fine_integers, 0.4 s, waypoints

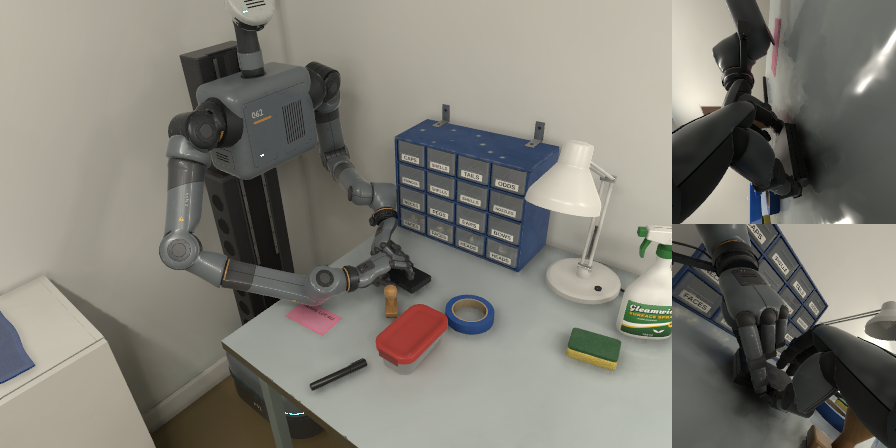R 505 11 33, 30 62 -72, 31 65 69, 31, tips 17 23 123, 26 70 125, 6 71 125, -15 71 121. L 477 50 20, 72 -1 -70, -8 99 -9, 43, tips 12 -7 125, 27 -87 126, 6 -45 64, -14 -43 56. Camera 1168 -799 850, -63 58 -52, 72 69 -10
50469,1121,3276,6169,27044,10820,3129,1657,2268,12331,2565,7036,12469,560,7057,12464,-1474,7118,12120,47683,4955,2047,-1323,23389,-671,4294,1157,-693,12528,2722,-8748,12643,560,-4525,6371,-1359,-4309,5616

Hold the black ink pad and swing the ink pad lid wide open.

50554,1260,3552,6218,27012,10818,1877,1701,2504,12328,2571,7001,12484,560,7007,12419,-1484,7177,12116,47603,5008,791,-1299,23408,-637,2820,1874,-4761,12049,2422,-4545,11744,560,-4527,6361,-1343,-4265,5653
